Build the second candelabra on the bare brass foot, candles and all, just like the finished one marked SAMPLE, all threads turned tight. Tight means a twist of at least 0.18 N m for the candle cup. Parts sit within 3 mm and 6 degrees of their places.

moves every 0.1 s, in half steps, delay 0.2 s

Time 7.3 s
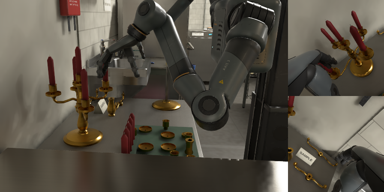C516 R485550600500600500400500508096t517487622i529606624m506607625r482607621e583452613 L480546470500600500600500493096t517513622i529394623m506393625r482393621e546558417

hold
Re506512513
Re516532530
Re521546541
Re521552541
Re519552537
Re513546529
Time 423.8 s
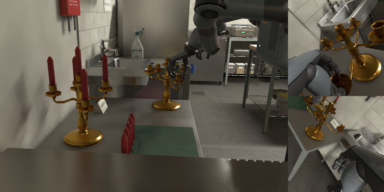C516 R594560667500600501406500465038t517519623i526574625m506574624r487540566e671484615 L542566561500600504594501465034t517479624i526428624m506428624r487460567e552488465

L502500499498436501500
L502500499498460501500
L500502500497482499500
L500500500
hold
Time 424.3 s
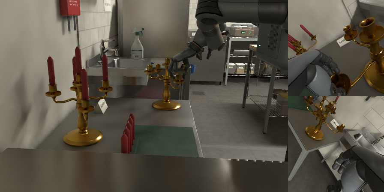C516 R595560667500600501406500465038t517519623i526574625m506574624r487540566e671483616 L542566561499600503599501515034t517479624i526428624m506428624r487460567e556492476

hold
Lt500494500i500505500m500505500
Lt500488500i499510500m500511500
Lt500489500i499511500m500511500
Lt500497499i500500499m500500499
Lt501489496i500502498m500503497r500500498
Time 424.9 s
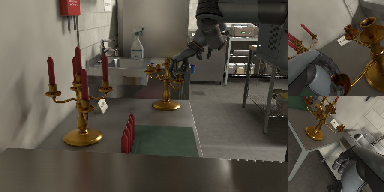C516 R595560667500600501406500465038t517519623i526574625m506574624r487540566e671483616 L542566561499600502599501515022t517473624i525434625m506435625r487460567e556492476

Lt502480493i500506497m500507496r500500497
Lt502478492i499509497m500509496r500500497
Lt502479493i499510498m500511496r500500497
Lr500500497
Lr500500497
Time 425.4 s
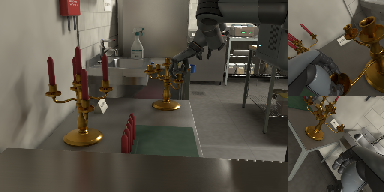C516 R595560667500600501406500465038t517519623i526574625m506574624r487540566e671483616 L542567561499600502599500515020t517470623i525434624m506434624r487460564e556492477

Lt503479493r500500497
hold
L500498500500512500500r500499497
L500498500500534500500
L499498498500558500500e485476452
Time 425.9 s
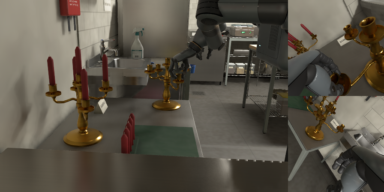C516 R595560668500600501406500465038t517519623i526574625m506574624r487540566e671483616 L542567561499600502599501511020t517471623i525434624m506434624r487460559e555492476

L499500498502578499500r500499499
L498498501502590499500e483478431
L498498501500598500500
L498500501500600500500e493478442
L501500502501602497500
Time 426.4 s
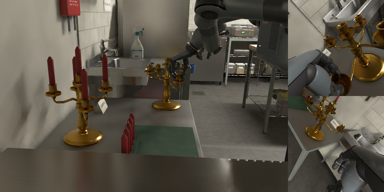C516 R595560667500600501406500465038t517519623i526574625m506574624r487540566e671483616 L542566561500600502582501442019t518471623i525435624m506435624r487458557e551486460

L501500502501586497500e505458482
L501500502502560499500
L501500502502540499500
L501500502500536500500
L499500503500534500500
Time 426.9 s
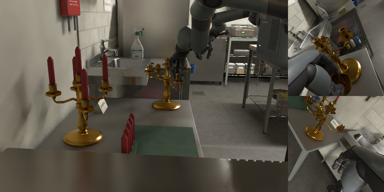C516 R594560667500600501406500465038t517519623i526574625m506574624r487540566e671483616 L542566560502600502527502404019t518471623i525435624m506435624r487458557e552477456

L499500503500534500500e514470531
L500500504500538500500
L502500504499544498500t500478493m500508497r500499500
L499498503499550498500
L499498503499552498500
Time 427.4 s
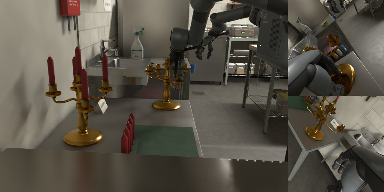C516 R595560667500600501406500465038t517519623i526574625m506574624r487540566e671483616 L542566561501600502496502400019t518472623i525435624m506436623r487458557e554473460

L502498504500560500500e494576516
L502498504500574500500
L502498504499576498500e512554554
L501500502499568498500
L502500504499562498500t498479493
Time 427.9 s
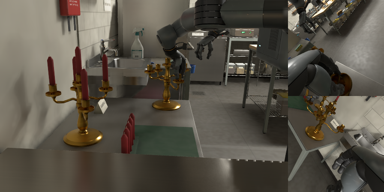C516 R595560667500600501406500465038t517519623i526574625m506574624r487540566e671483615 L541567560502600500437501422019t519471623i525434624m506436624r486457557e551499463

L503498503499560498500
L505498502499556498500e530506574
L504498500498552501500
L504498500498534501500
L506498499497516499500t496480493i499512497
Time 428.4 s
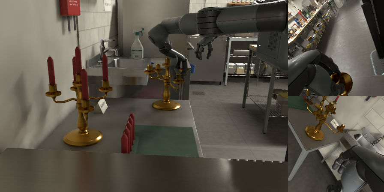C516 R594560667500600501406500465038t517519623i526574625m506574624r487540566e671483616 L541567561502600499407502464019t519470623i525433624m506436624r486457557e558503481

hold
hold
Lt496481494i499510497m500505498
Lt498491498i500505499m500502499
Lt500501500i500499500m500499500
L504498498t500501500
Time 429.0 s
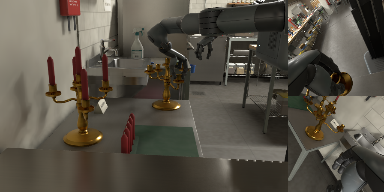C516 R594560667500600501406500465038t517519623i526574625m506574624r487540566e671483616 L541567561502600499405501470019t520471624i525433625m506437624r486457557e560503484

Lt500501500i500498500m500498500
L502500499500500500500t499501500i500497500m500498500
Lt499503500i500496500m500496500
Lt498507499i501495500m500493500r500502504
Lt497507499r500501505
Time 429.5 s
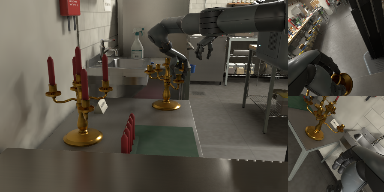C516 R595560667500600501406500465038t517519623i526574625m506574624r487540566e671483616 L542567561502600499404502471027t520475624i526430625m506433624r486457557e560503484

Lt498504500m500496501r500501505
Lr500501505
Lt499499500r500501505
hold
hold
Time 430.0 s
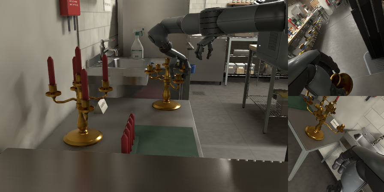C516 R595560667500600501406500465038t517519623i526574625m506574624r487540566e671483616 L542567561502600499404502471038t517481624i526426625m506427625r487460565e560503484

R499486498 L500488500
R493470494 L499476498
R477456484497498499500 L498464486500490500500
R461448472t500502500i500498499m500498500 L494460468500480500500
R440448455497500499500t501503500i500497499m500499500 L485466439500474500500e460472395
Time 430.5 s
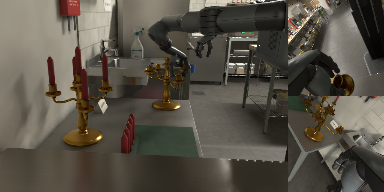C516 R592555666500600500406500465038t517519623i526574625m506574624r487540566e671482615 L542562560502600498405501468037t517480623i526426625m506427625r487460566e558501480

R426452444497500499500t500501500i500499500m500499500 L481476412502468499500e462472374
R418460437497498499500t500503500i500498500m500499500 L480484399502466499500
R416468433t501509498i500496499m500496499r500500498 L480490395500468500500
R417474430497498499500t500500501i500501500m500500501r500500501 L481490396499470498500e500484381
R420478431t500497501m500501501r500500501 L480492399499472498500e512480391
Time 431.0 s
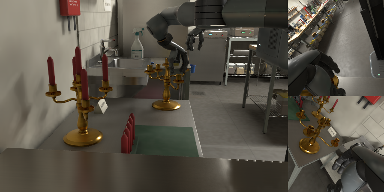C516 R573543651501600498407500464030t517524623i526570624m506571624r487540566e666478617 L537556537501600500418501442037t517480623i526426625m506427625r487460566e550495447

R421482429496500502500 L479494397499472498500e519486394
R422484426496500502500 L480494399500474500500e528490399
R422488421497498499500 L479496397500474500500e534486407
R425492418 L478498395499474498500e541484413
R427492417498500501500 L479498397499474498500
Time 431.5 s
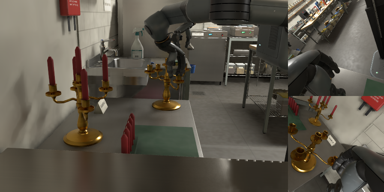C516 R551538631502600495407501462034t517522624i526572624m506572625r487540567e655475622 L531554509501600500436501423037t517480623i526426625m506427625r487460566e556490418

R429494418496500502500 L480498399500474500500
R432496415496498500500 L479500397498472501500
R433498412 L479500397497472499500e554482440
R435500411 L480500399499474498500
R438502409498500501500 L477500398500474500500
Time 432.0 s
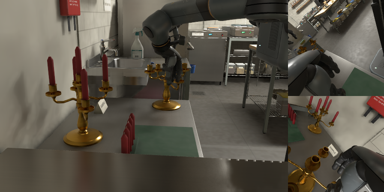C516 R532537607504600493408501462034t517522624i526572624m506572625r487540567e639474625 L525554481501600500458501409037t517480623i526426625m506427625r487460566e570487398

R442502408496498500500 L479504397500474500500
R443504405 L481504396500474500500
R446506406498500501500 L479504397498472501500e547484472
R449508404498500501500e423498485 L477504398498472501500
R450508402498498501500 L480506399499472498500
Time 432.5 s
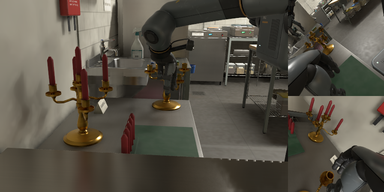C516 R515538582505599491408501461034t517522624i526572624m506572625r487540567e619475625 L520555453501600500482501402037t517480623i526426625m506427625r487460566e585484387

R453508403498498501500 L480510399499472498500
R458514400497500499500 L480512399500470500500
R460514399496500500500 L480512404498470501500
R464514398e427506461 L484514417498472501500
R466516397498498501500e426506455 L486516432500474500500
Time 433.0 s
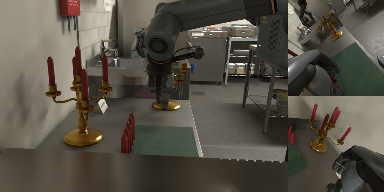C516 R503541555506599488408501460034t517522624i526572624m506572625r487540567e597476618 L514557425501600500510500400037t517480623i526426625m506427625r487460566e594483382

R468520398498498501500e429510451 L491518456500478500500
R470522397496500500500e435514449 L495516474498482501500
R472524396e436516442 L499510487498490501500
R476524396498498501500e438520436
R479526397498498501500e444524436
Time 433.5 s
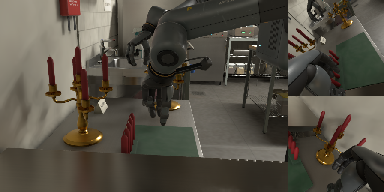C516 R494547526507599486409501459034t517522624i526572624m506572625r487540567e578479603 L512561414501600500528500404037t517480623i526426625m506427625r487460566e597483381

R482530398496500500500e449526433
R484536399e455530431
R487542400498498501500e460532428
R491550405498498501500e463540425
R494554410497500499500e471546427
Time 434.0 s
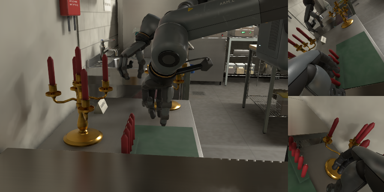C516 R490556497509598484409501457034t517522624i526572624m506572625r487540567e564486584 L512561414501600500528500404037t517480623i526426625m506427625r487460566e597483381

R497558427496500500500e480542437
R500558447e486540451
R499546470
R502534486
R503520497
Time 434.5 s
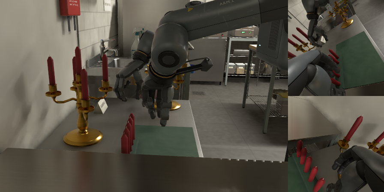C516 R489569480510598482410501457034t517522624i526572624m506572625r487540567e559495570 L512561413501600500528500404037t517480623i526426625m506427625r487460566e597483381

hold
hold
hold
R500510500
R501524497
R503540492
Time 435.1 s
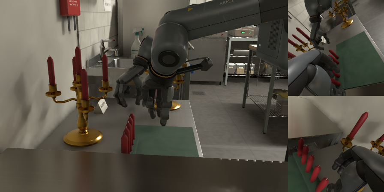C516 R489573479509598482410500457034t517522624i526572624m506572625r487540567e559499568 L512561414501600500528500404037t517480623i526426625m506427625r487460566e597483381

R504550489
R507552490
R506542493t500501500i500498500m500499500
R504530494
R503522497
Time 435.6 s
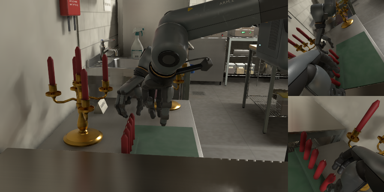C516 R490585477509598482410501457034t517522624i526572624m506572625r487540567e559507564 L512561414501600500528500404037t517480623i526426625m506427625r487460566e597483381

R501512497
hold
hold
Rt500503500i500498500m500497500
Rt500509500i499492500m500491500
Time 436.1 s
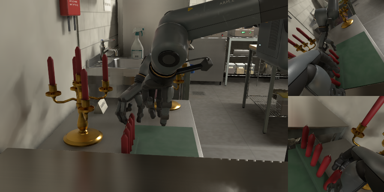C516 R491589476509598482410500457032t517522624i526571624m506571625r487540567e560510563 L512561414501600500528500404037t517480623i526426625m506427625r487460566e597483381

Rt500512500i499489500m500487500
Rt500504499i500496500m500497499
Rt500505498i500498499m500498498r500500499
Rt501511496i500497498m500496497r500500497
Rt501513497i500495499m500493498
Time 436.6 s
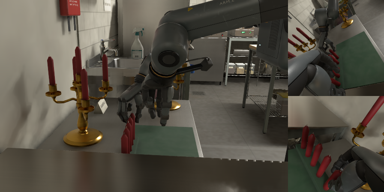C516 R491589476509598482410500457016t517531623i525563624m506563624r487540567e560510563 L512561414501600500528500404037t517480623i526426625m506427625r487460566e597483381

Rt501508498i500496499m500495498r500500497
Rr500500497
Rm500495498r500500497
Rr500500497
R500496500
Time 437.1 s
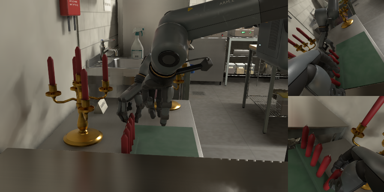C516 R491589476509598482410500457013t517532623i525562624m506562624r487540562e560510563 L512561414501600500528500404037t517480623i526426625m506427625r487460566e597483381

R500488500r500501497e496486500
R501476502
R501458502
R501440502r500501499
R502424510
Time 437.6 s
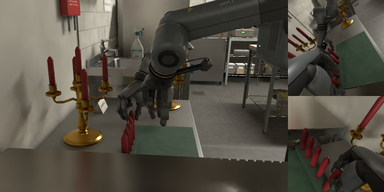C516 R491585476509598482410500457013t517532623i525562624m506562624r487541558e559507564 L512561414501600500528500404037t517480623i526426625m506427625r487460566e597483381

R505410520e502438534
R507406539t500509498r500501499e508434547
R510408555t501510497i500496499m500494498e517434560
R513418571t501512497i500495499
R515426581t501512496i500494498m500493497
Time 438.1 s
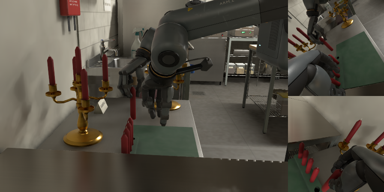C516 R492560483508598482410500457013t517533623i525562624m506562624r486543557e561490575 L512561414501600500528500404037t517480623i526426625m506427625r487460566e597483381

R517432589t501513496i499493498m500492497
R517440594
R518448597e550462570
R518454602e556466569
R518460602e558476564
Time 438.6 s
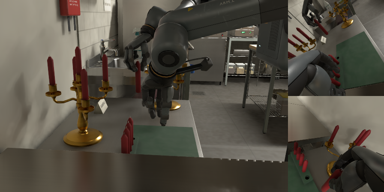C516 R496544505508598482410499457012t517533623i525562624m506562624r486543556e569481592 L512561414501600500528500404037t517480623i526426625m506427625r487460566e597483381

R519462604e561482560
R520466605e563486555
R518470606e565488549
R519474608e564492543
R519474608e564494539
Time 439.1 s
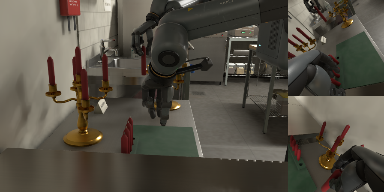C516 R502533535508598482410499457012t517533623i525562624m506562624r486543556e589474612 L512561414501600500528500404037t517480623i526426625m506427625r487460566e597483381

R519478608e562498533
R518482611e562496529
R518484611
R520484610
R519488608
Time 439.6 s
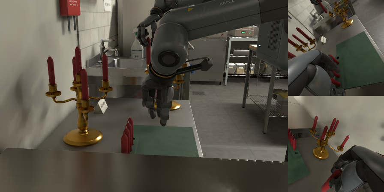C516 R506527562508598482410499457012t517533623i525562624m506562624r486543556e603473620 L512561414501600500528500404037t517480623i526426625m506427625r487460566e597483381

R519490608
R519494608t501511497i500494498m500493498
R519496608t501508498i500496499m500494499
R520500610
R519504608m500495498
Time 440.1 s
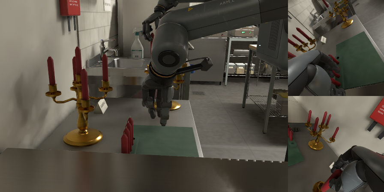C516 R512524594508598482410500457012t517533623i525562624m506562625r486543556e618474625 L512561414501600500528500404037t517480623i526426625m506427625r487460566e597483381

R518510606t501510497i500495498m500494497
R518516602t501512497i500494498
R517524589t501513496m500493497
R513528571t501514496
R507530543
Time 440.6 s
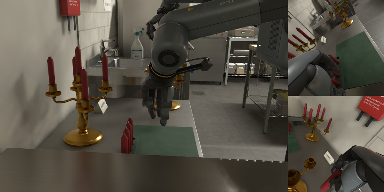C516 R517528622508598482410499457012t517533623i525561624m506562625r486543556e621476626 L512561414501600500528500404037t517480623i526426625m506427625r487460566e597483381

R503526521t501511497e493500499
R501516506t501509498i500496499m500495498
R500506500
R502504499t501509497
R503504501
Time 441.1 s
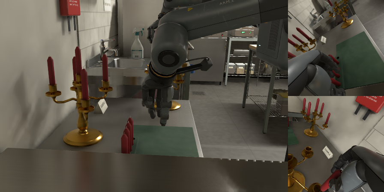C516 R518533628508598482410500457013t517532623i525561624m506562625r486543556e619476625 L512561414501600500528500404037t517480623i526426625m506427625r487460566e597483381

hold
hold
hold
hold
hold
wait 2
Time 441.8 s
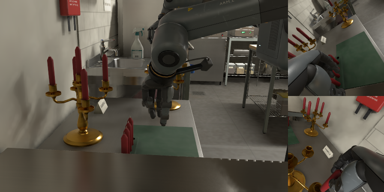C516 R518534628508598482410500457013t517533623i525562624m506562625r486543556e619476626 L512561414501600500528500404037t517480623i526426625m506427625r487460566e597483381

hold
R505500491501500502500
R509502485502500504500
R513510481504500505500
R512518479505500506500
R509520485
R504516494
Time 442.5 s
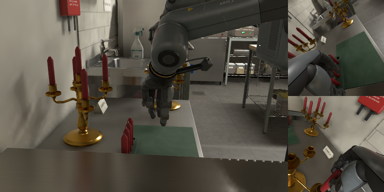C516 R520536625506599484410498457013t517533623i525562624m506562625r486543556e623476626 L512561414501600500528500404037t517480623i526426625m506427625r487460566e597483381

R500510500
hold
hold
hold
R500504500
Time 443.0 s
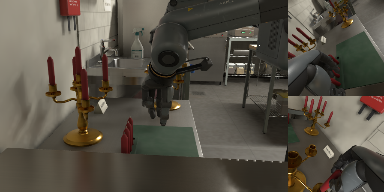C516 R521539624504599485410497457013t517533623i525562624m506562625r486543556e624476626 L512561414501600500528500404037t517480623i526426625m506427625r487460566e597483381

R499508498
R499510498502500499500
R500510500
hold
hold
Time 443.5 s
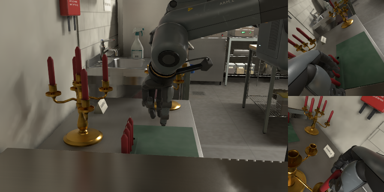C516 R521541624505599485410498457013t517533623i525562624m506562625r486543556e624476626 L512561414501600500528500404037t517480623i526426625m506427625r487460566e597483381

hold
R500508500
R500518500
R500520500
R500516500t501507498i500497499m500496498
R502510499t500502500i500499500m500498500
